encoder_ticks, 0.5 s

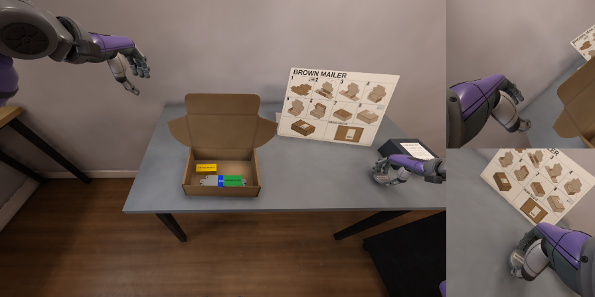R joints 39 67 -27 52 101 -44 -43, 452 -598 852, -1 1 -100, 100 5 -1, 40, tips 15 19 124, 22 73 126, 4 75 126, -12 65 121. L joints 91 63 -53 119 58 -70 41, 536 213 1178, 30 -6 -95, -93 20 -31, 42, tips 15 -18 124, 21 -75 126, 4 -76 126, -13 -76 122. Torso joints 483. Base. Head 0 49. Camera 137 0 1372, 66 0 -75, 0 -100 0
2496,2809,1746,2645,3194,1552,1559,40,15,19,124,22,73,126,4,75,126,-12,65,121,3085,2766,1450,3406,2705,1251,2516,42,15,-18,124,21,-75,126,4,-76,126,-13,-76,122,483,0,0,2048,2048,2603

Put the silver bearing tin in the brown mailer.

2471,2862,1756,2798,3198,1499,1567,25,17,51,115,20,53,121,5,62,123,-12,64,121,3085,2767,1450,3407,2706,1252,2516,42,15,-17,124,21,-75,126,4,-76,126,-13,-76,122,483,0,0,2048,2048,2603
